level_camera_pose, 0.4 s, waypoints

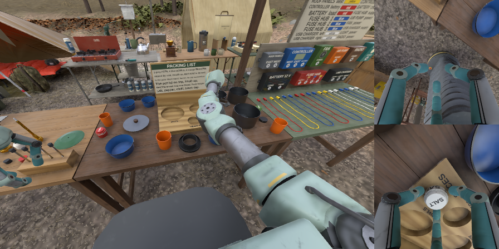R 138 486 608, 0 100 0, -84 0 -54, 57, tips 0 -37 146, 32 18 147, -32 18 147. L -402 294 148, 0 100 0, 26 0 96, 40, tips 0 28 147, 24 -14 147, -24 -14 147. Base. Head -15 42. Camera 535, 0 67 74, 100 0 0
R535622402500600500416500446057t500500500i500500500m500500500 L400573287500600500526500596040t500500500i500500500m500500500 B500500500 E500500

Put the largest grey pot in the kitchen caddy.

R534586402500600500416500446057 L399571287500600500526500596040i500499501
